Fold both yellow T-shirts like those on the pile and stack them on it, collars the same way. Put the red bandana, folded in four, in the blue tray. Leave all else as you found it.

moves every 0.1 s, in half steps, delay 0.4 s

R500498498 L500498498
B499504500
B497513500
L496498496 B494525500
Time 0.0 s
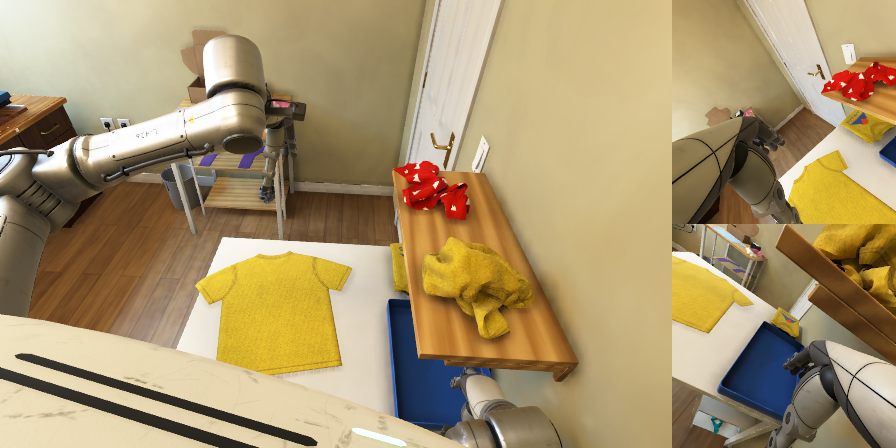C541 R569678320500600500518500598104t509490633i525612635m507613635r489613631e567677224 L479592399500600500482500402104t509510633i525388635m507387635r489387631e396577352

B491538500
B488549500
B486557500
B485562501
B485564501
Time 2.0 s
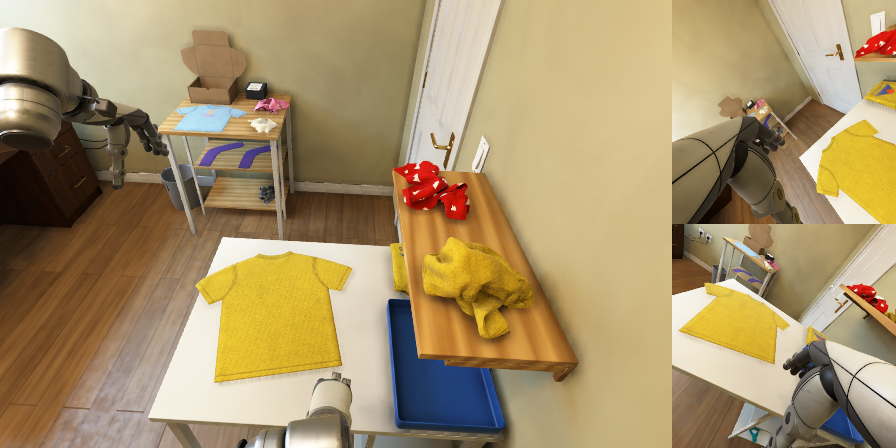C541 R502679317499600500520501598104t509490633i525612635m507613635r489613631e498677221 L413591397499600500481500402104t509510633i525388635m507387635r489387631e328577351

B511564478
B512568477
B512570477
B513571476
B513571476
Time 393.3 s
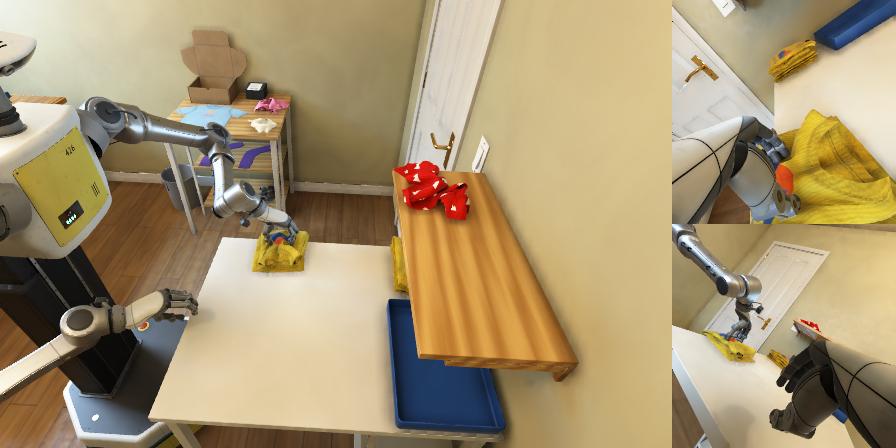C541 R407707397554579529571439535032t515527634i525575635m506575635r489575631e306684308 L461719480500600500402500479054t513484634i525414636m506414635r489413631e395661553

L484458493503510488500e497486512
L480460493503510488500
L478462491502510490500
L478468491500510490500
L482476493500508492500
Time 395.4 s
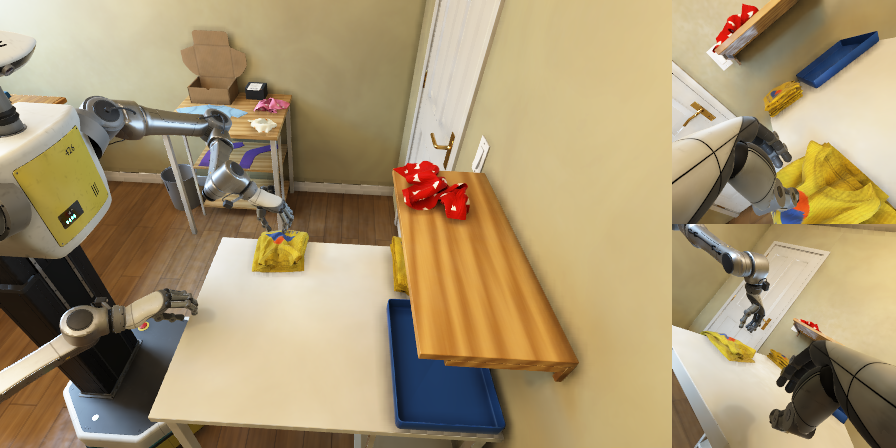C541 R407707397554579529571439535032t515527634i525575635m506575635r489575631e305684308 L461699474511599501401511506036t514476634i525425636m506424635r489423631e396650558

L521514489500526506500
L521516489500528504500m500499501
L519516489500528504500
L515518489502526506500
L512520491502524506500
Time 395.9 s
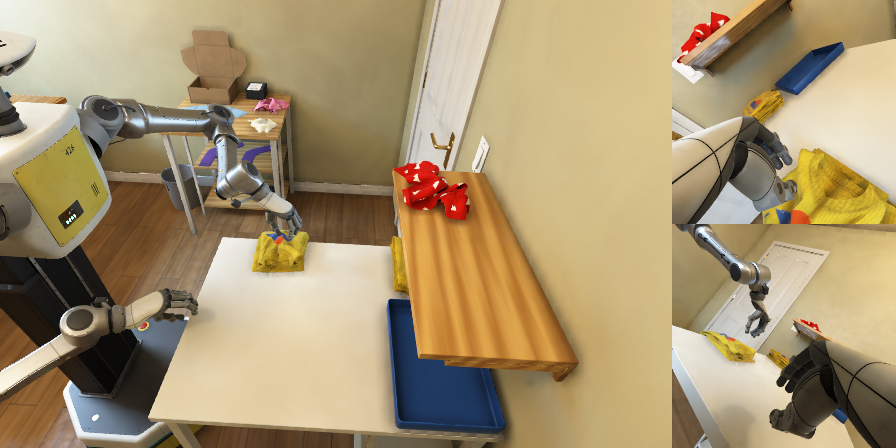C541 R407707397554579529571439535032t515527634i525575635m506575635r489575631e305684308 L467702471507600500404507525023t516467633i525430635m506426635r489424631e400645558

L512524491500518504500
L510528492500510500500
L506536494500504500500
L504540494
L504538496
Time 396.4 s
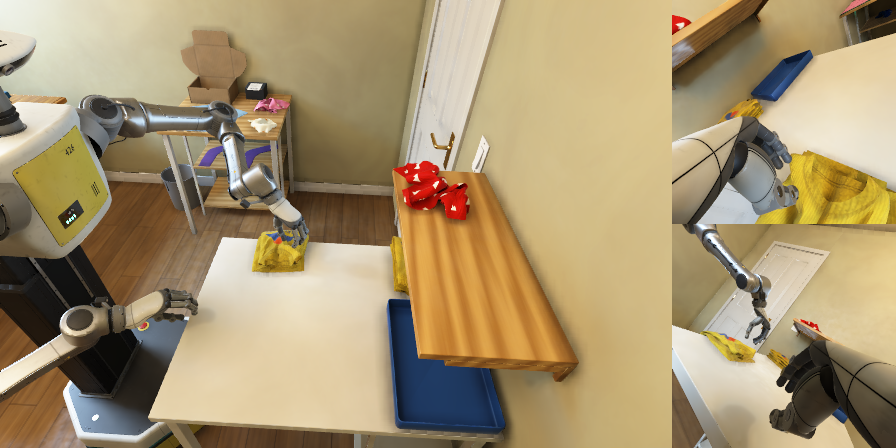C541 R407707397554579529571439535032t515527634i525575635m506575635r489575631e305684308 L472707468501600501413500550032t515474634i525426635m506425636r489424631e404642556

L504532496
L502524496
L502518496
hold
L500502500
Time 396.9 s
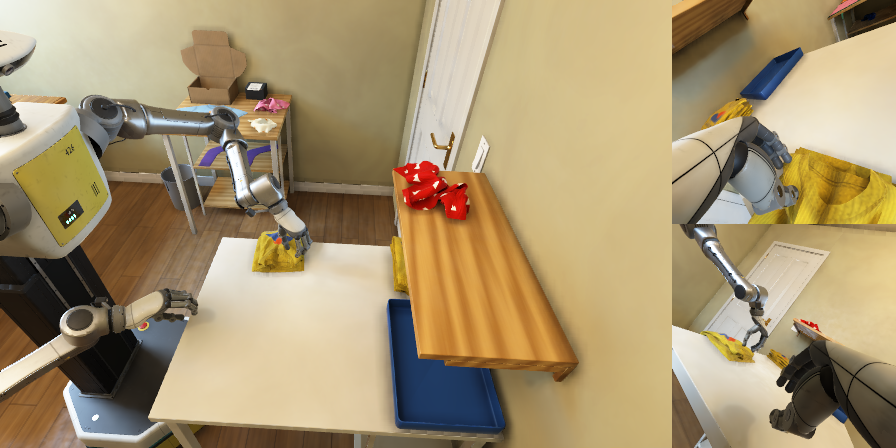C541 R407707397554579529571439535032t515527634i525575635m506575635r489575631e305684308 L474717466500600500416500554032t515474634i525426635m506426636r489424631e405647552

hold
Lt500499500
hold
Li500499500
hold
hold
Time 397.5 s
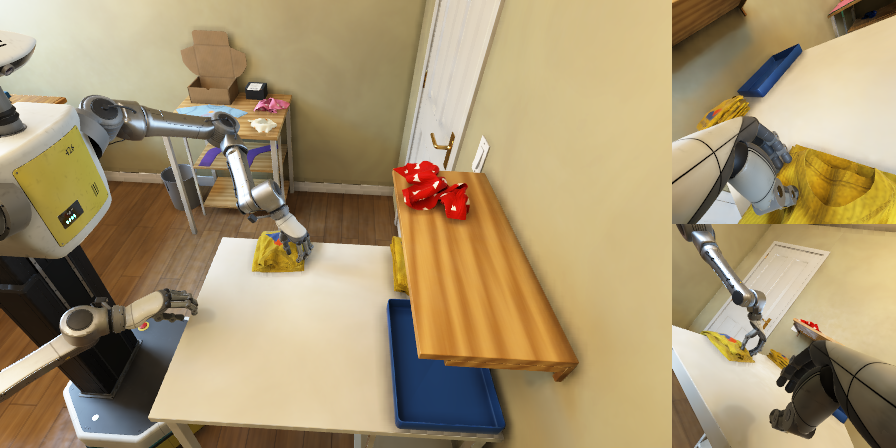C541 R407707397554579529571439535032t515527634i525575635m506575635r489575631e305684308 L475721466500600500416500554032t515473634i525425635m506426636r489424631e405650551

hold
L498500500
hold
L498502500
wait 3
L498500500
hold
hold
L498500500
hold
L498492500
L498482500
L500470500
L500462500
L496456498498500496500
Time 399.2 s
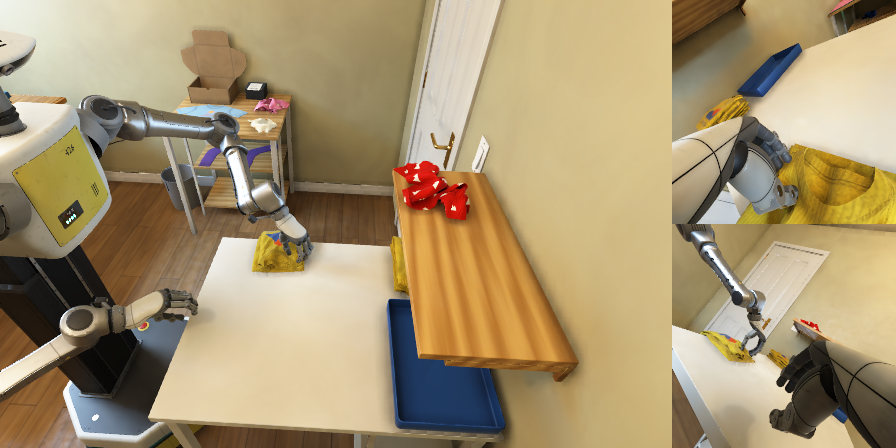C541 R407707397554579529571439535032t515527634i525575635m506575635r489575631e305684308 L475722466500600500416500554032t515473634i525425635m506426636r489424631e405650550

L494452500494500494500
L488452499492498490500
L482452499493498488500
L478458499493498488500
L478460499493498488500
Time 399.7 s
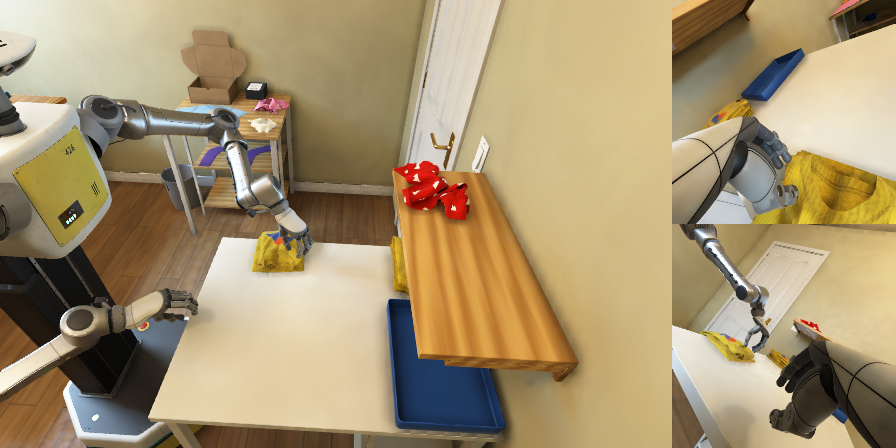C541 R407708397554579529571439535032t515527634i525575635m506575635r489575631e305684308 L475714465501600500416501554031t515473634i525425635m506426636r489424631e405646552

L478470499494498490500
L480474497494498492500
L486486497
hold
L498498500
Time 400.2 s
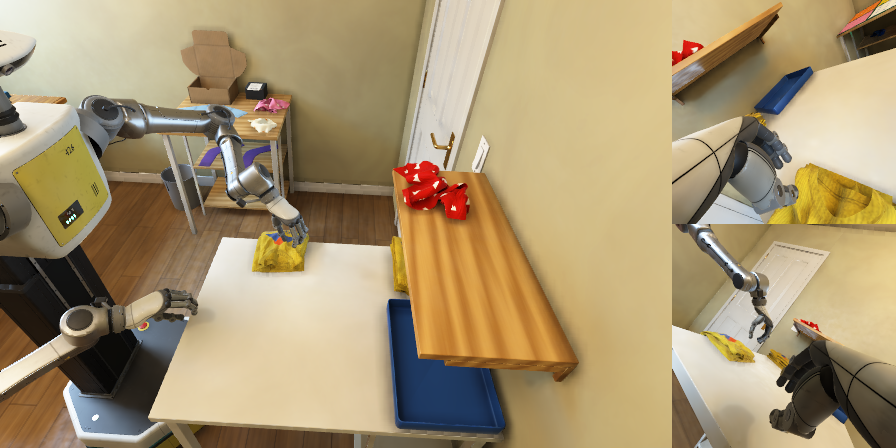C541 R407707397554579529571439535032t515527634i525575635m506575635r489575631e305684308 L471703465511599493416513552031t515473634i525425635m506426636r489424631e400646558

hold
R498498500
R498492500 L498492500e504488500
R498478500e504480496 L498478500e504474500
R498462500e504464496 L498462500e502462500
R498450500e506454496 L498448500e502454500
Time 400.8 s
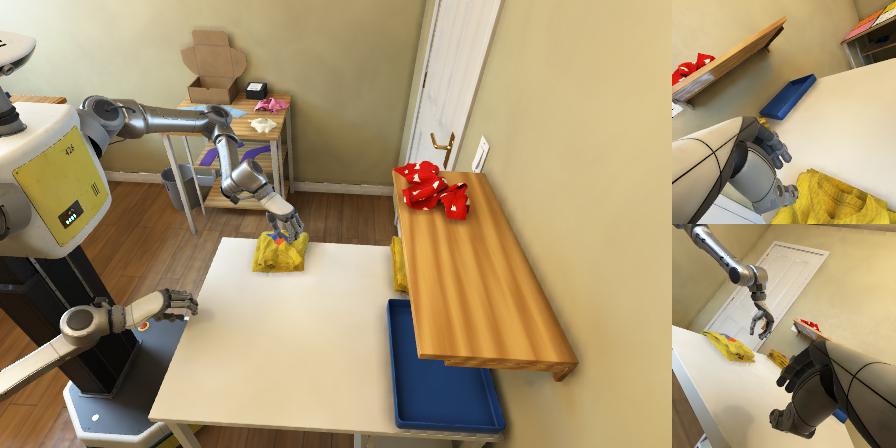C541 R407708397554579529571439535032t515527634i525575635m506575635r489575631e305684308 L469699465515598491416517551031t515473634i525425635m506426636r489424631e397647560

R498444500e508452494 L498442500e502450500
R498448500e506454496 L498448500e502452500
R498454500e502456498 L500454500e502456500
R498456500e502458500 L500456500e502456500
R498458500e502458500 L498456500e502458500
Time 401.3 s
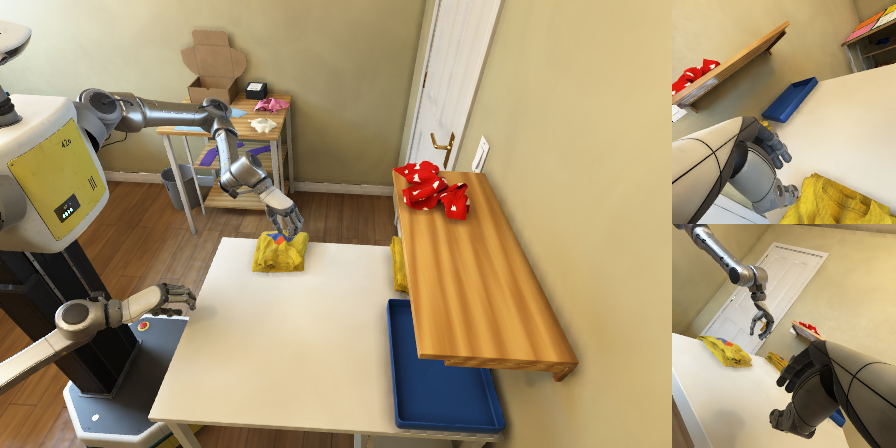C541 R407700397554579529571439535032t515527634i525575635m506575635r489575631e306678307 L469692465515598491416517551031t515473634i525425635m506426636r489424631e398640560

R498462500e498460502 L496462500e500462498
R498474500e494466508 L498474500e498472498
L498488500e498486498
Le500498498
hold
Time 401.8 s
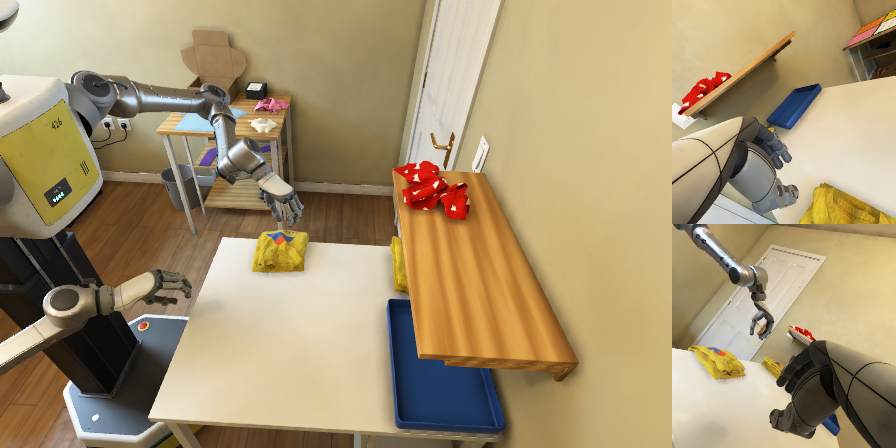C541 R407688397554579529571439535032t515527634i525575635m506575635r489575631e307666307 L469680465515598491416517551031t515473634i525425635m506426636r489424631e398627560

hold
hold
R500500500500496496500t499497500i500503500m500503500r500504500 L492500500498502496500t499503500i500498500m500497500r500498500
R502502502502490494500t499493500i500507500m500506500r500507500 L486502497494504494500t499506500i500494500m500493500r500494500
R506504502504488494500t498490500i500510500m500509500r500510500 L482504495492506492500t498509500i500491500m500491500r500491500
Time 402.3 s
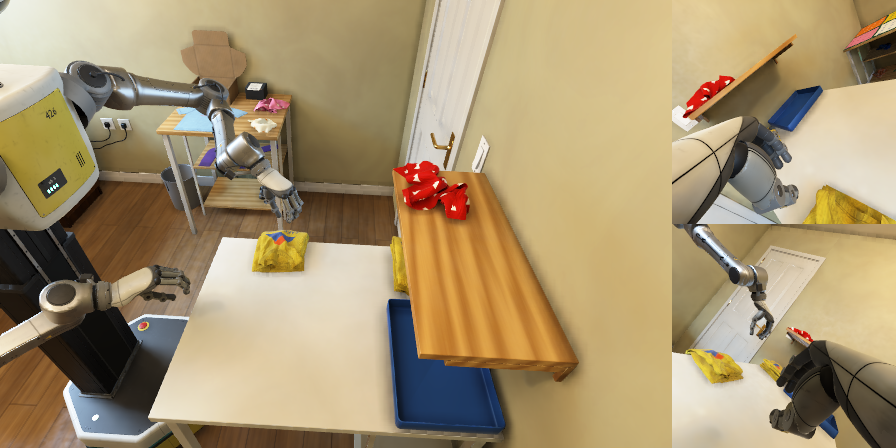C541 R407685397554579529571439535032t515527634i525575635m506575635r489575631e305662308 L469677465515598491416517551031t515473634i525425635m506426636r489424631e397624560

R508504502506486494500t498489500i500511500m500511500r500510500 L482506495490506490500t498511500i500489500m500490500r500489500
R508506502508482492500t498489500i500511500m500511500r500511500 L478510493489508487500t498511500i500489500m500489500r500489500
R508508504508480492500t499491500i500509500m500509500r500509500 L474510493489510487500t498510500i500490500m500490500r500490500
R510508504508478490500 L472510491487512485500i500494500r500494500
R512508505508476490500 L472512491485512485500
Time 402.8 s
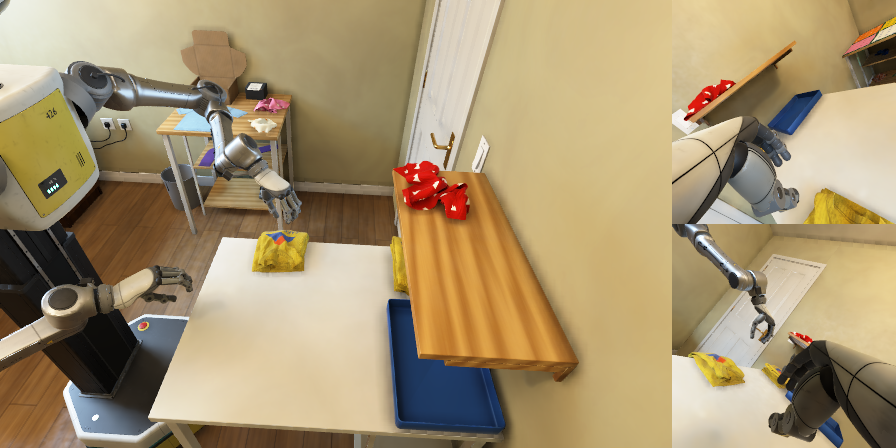C541 R408686398555577533567436538045t514520634i525581635m506581635r489582631e304662308 L467677464518598488418522552043t514478634i525420635m506419636r489419632e394626561

R512510505509476488500 L470514491483512483500
R512510507511474488500 L468514491483514481500
R510512508511472488500 L466516488483514481500
R508512508511472488500 L466516488481514481500
R508510508513480487500e518530539 L466518488481516479500
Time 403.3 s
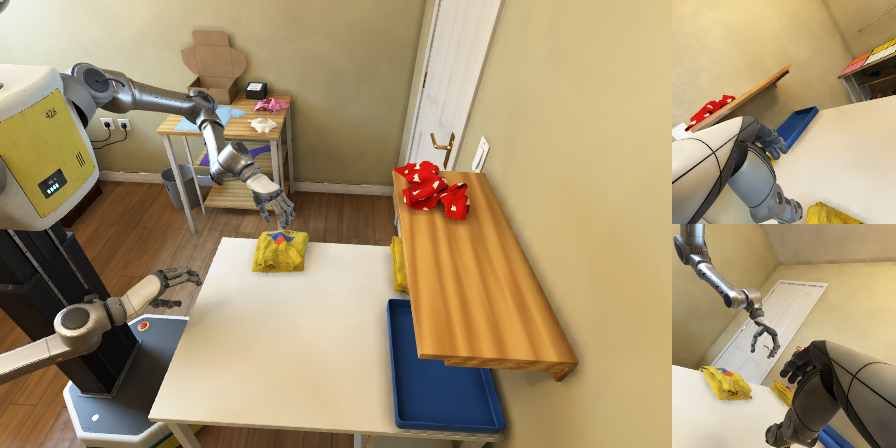C541 R411687399553570548554428545069t512508634i525594635m506593635r488594631e301667316 L462680461528593475426537556069t512491634i525407635m506406636r489406632e383636563

R503510512513490485500e499532556 L466518488481516479500
R499512516513506483500e474534579 L464518488479516477500
R497514518513520483500 L464518490479516477500
R495514518513528483500 L464518490479512477500
R495512520513530483500 L466516488481504477500
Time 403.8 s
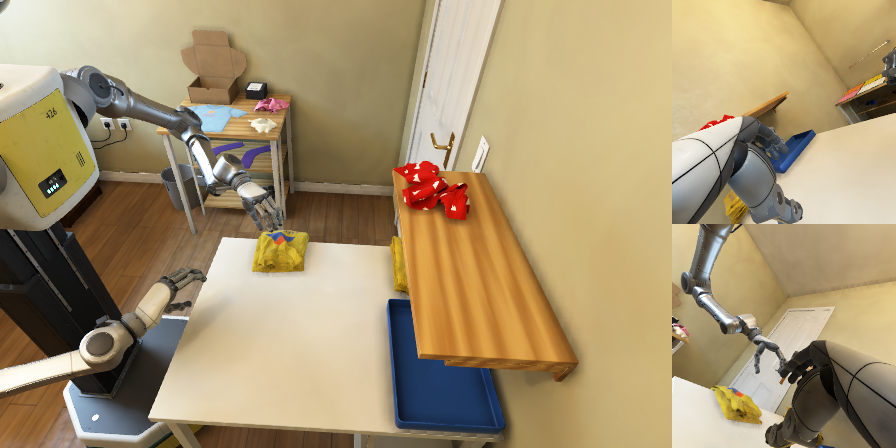C541 R413690402547560564536420548069t512508634i525594635m506593635r489594631e305674324 L455684458537583459440556557069t512492634i525406635m506406636r489406632e365652561

R497514520515528485500e463512614 L467518484483492479500
R499514520515526485500e474506597 L465518482485480479500
R499512518513526485500e482502583 L465518482485474481500
R497512516511524484500e487498575 L465516482487474481500
R497512516511524484500e493498566 L467516484487476481500
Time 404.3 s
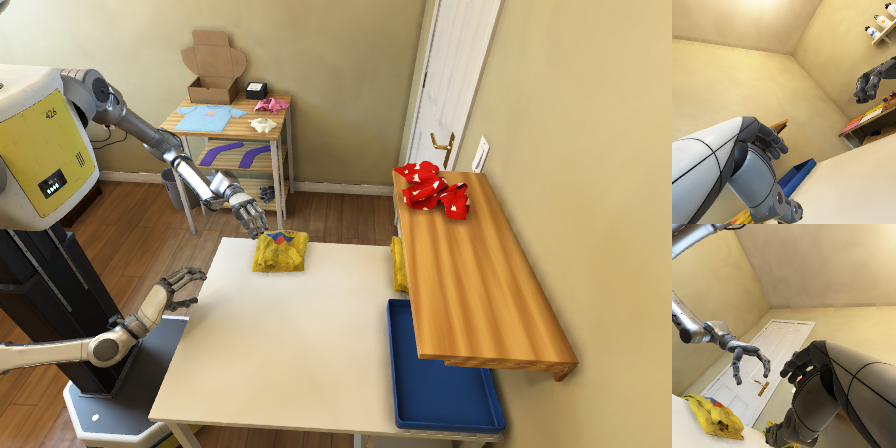C541 R414693406564544564527410534069t512508634i525594635m506593635r488594631e295681351 L446688455546565440460576552069t512492634i525406635m506406636r489406632e345669550

R499510518511522486500e497498556 L469516485487476481500
R499510518511520488500e502498546 L471516485487476481500
R499510516511518488500e504498536 L473514485489476481500
R499508514508516490500e507500532 L475514487489478483500
R499506512506514492500e507500530 L477514487489480485500
